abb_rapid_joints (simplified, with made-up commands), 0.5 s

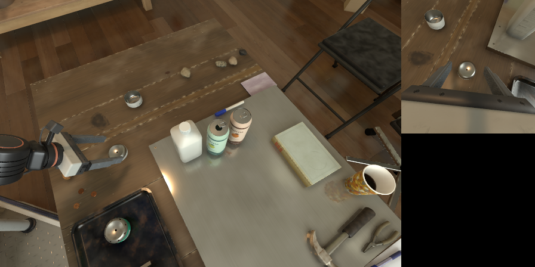R joints -92 13 132 103 -19 103, 336 558 35, 30 50 -81, 86 -50 0, 95. Camera 702 411 652, -12 42 -90, 96 28 0
MoveAbsJ [-91.8,12.7,131.6,103.3,-18.8,102.8], v10, fine, tool0;
g_MoveTo 94.8;

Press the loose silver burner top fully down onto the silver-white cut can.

MoveAbsJ [-91.4,16.9,132.0,89.2,-18.0,117.2], v150, fine, tool0;
g_MoveTo 78.8;
